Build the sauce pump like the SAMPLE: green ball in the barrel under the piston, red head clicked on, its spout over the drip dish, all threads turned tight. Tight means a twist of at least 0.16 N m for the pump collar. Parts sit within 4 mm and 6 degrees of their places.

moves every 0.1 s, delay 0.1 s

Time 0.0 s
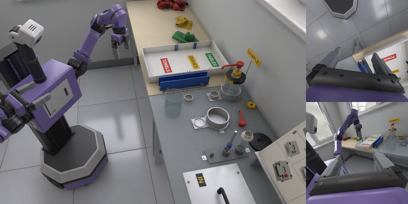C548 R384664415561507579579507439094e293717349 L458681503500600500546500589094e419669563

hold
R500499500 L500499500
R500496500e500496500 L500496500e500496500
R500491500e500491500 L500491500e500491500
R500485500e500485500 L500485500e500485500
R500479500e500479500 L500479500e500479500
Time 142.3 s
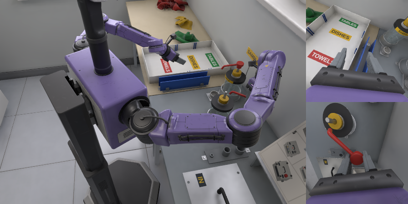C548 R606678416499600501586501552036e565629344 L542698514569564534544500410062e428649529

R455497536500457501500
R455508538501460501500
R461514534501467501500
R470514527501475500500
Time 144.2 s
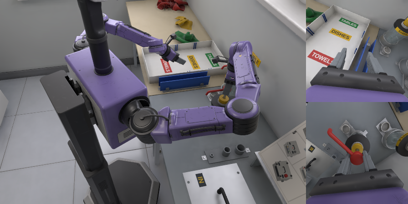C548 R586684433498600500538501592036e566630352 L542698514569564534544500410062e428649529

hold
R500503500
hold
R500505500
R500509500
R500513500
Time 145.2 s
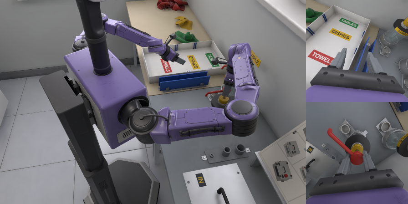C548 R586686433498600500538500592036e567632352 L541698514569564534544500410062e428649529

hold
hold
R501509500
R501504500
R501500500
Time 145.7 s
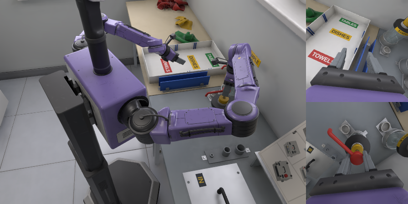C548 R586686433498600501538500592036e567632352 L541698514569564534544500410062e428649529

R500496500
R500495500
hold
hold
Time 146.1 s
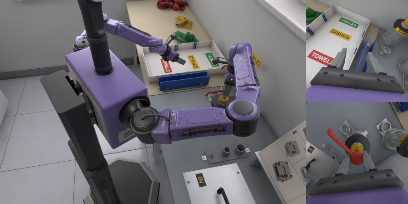C548 R586686433497600500538501592036e567631352 L542698514569564533544500410062e428649529

hold
hold
hold
hold
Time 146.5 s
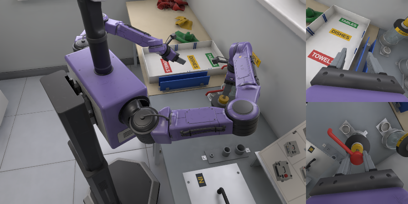C548 R586685433497600500538501592036e567631352 L542698514569564533544500410062e428649529

R500500499
R500502499
R500505499
hold
hold
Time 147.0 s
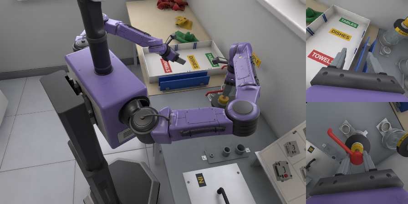C548 R586686433497600500538501592036e567632352 L542698514569564533544500410062e428649529

hold
R500500500500500500518
hold
hold
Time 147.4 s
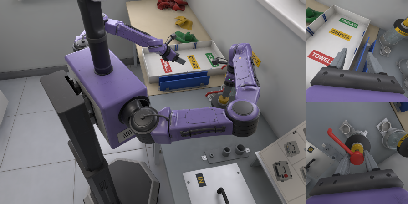C548 R586686433497600500538501592054e567632352 L542698514569564533544500410062e428649529

hold
R499498500
R499487499
R497476496
R489470483
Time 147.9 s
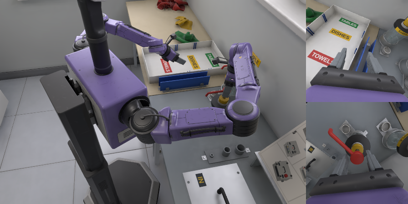C548 R586684433497600500538501592054e567630352 L542698514569564533544500410062e428649529

R479472467
R469477452
R465482444
R467486448
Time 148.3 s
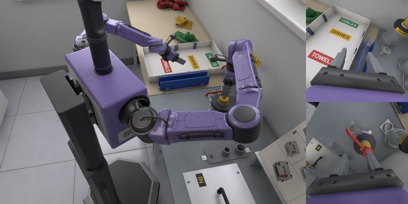C548 R579675421498600501538500592054e564628339 L542698514569564533544500410062e428649529

R472490458
R482494474
R490497487
hold
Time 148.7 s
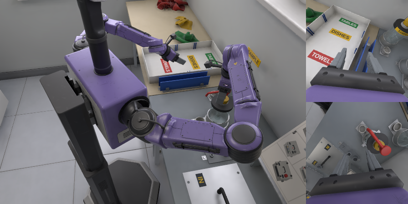C548 R572673410498600501538500592054e560628328 L542698514569564533544500410062e428649529

hold
hold
hold
hold
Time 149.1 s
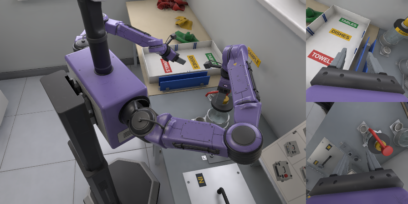C548 R571673410497600500538501592054e560628328 L542698514569564534544500410062e428649529

hold
hold
hold
hold
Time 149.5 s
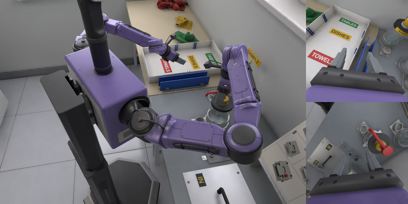C548 R571673410497600500538501592054e560628328 L542698514569564533544500410062e428649529

hold
hold
hold
hold
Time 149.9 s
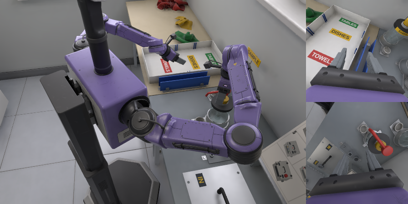C548 R571673410497600500538501592054e560628328 L542698514569564533544500410062e428649529

done
